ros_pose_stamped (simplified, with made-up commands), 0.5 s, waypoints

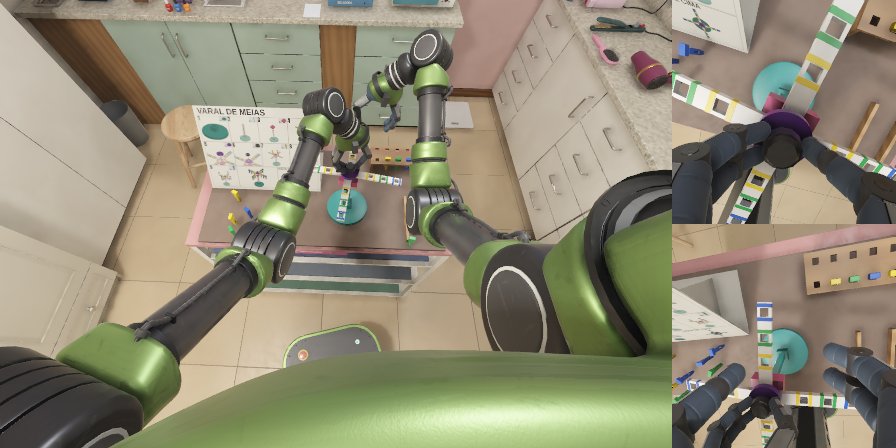R 676 -254 337, 9 13 -99, -29 -95 -15, 65, tips 0 -42 145, 12 41 147, -12 41 147. L 594 -169 263, 0 1 -100, -5 -100 -1, 26, tips 0 22 145, 12 -19 146, -12 -22 147. Base. Camera 97 -16 934, 43 -9 -90, -22 -98 0
right_pose: {position: {x: 0.6756, y: -0.2544, z: 0.3372}, orientation: {x: -0.986, y: 0.149, z: -0.034, w: 0.069}}
right_gripper: {position: 0.0653}
right_thumb: {thumb_x: 0.0000, thumb_y: -0.0416, thumb_z: 0.1450}
right_index: {index_x: 0.0115, index_y: 0.0409, index_z: 0.1467}
right_middle: {middle_x: -0.0115, middle_y: 0.0408, middle_z: 0.1467}
left_pose: {position: {x: 0.5943, y: -0.1695, z: 0.2628}, orientation: {x: -1.000, y: 0.026, z: 0.001, w: 0.003}}
left_gripper: {position: 0.0259}
left_thumb: {thumb_x: 0.0000, thumb_y: 0.0221, thumb_z: 0.1452}
left_index: {index_x: 0.0115, index_y: -0.0195, index_z: 0.1461}
left_middle: {middle_x: -0.0115, middle_y: -0.0222, middle_z: 0.1468}
base: {forward: 0.0000, left: 0.0000, turn_left: 0.000}

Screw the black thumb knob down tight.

right_pose: {position: {x: 0.6750, y: -0.2542, z: 0.3376}, orientation: {x: -0.986, y: 0.149, z: -0.035, w: 0.069}}
right_gripper: {position: 0.0658}
right_thumb: {thumb_x: 0.0000, thumb_y: -0.0423, thumb_z: 0.1451}
right_index: {index_x: 0.0115, index_y: 0.0415, index_z: 0.1466}
right_middle: {middle_x: -0.0115, middle_y: 0.0414, middle_z: 0.1467}
left_pose: {position: {x: 0.5945, y: -0.1677, z: 0.2630}, orientation: {x: -0.954, y: -0.299, z: 0.000, w: 0.003}}
left_gripper: {position: 0.0338}
left_thumb: {thumb_x: 0.0000, thumb_y: 0.0261, thumb_z: 0.1452}
left_index: {index_x: 0.0115, index_y: -0.0255, index_z: 0.1461}
left_middle: {middle_x: -0.0115, middle_y: -0.0262, middle_z: 0.1468}
base: {forward: -0.0001, left: -0.0001, turn_left: 0.000}
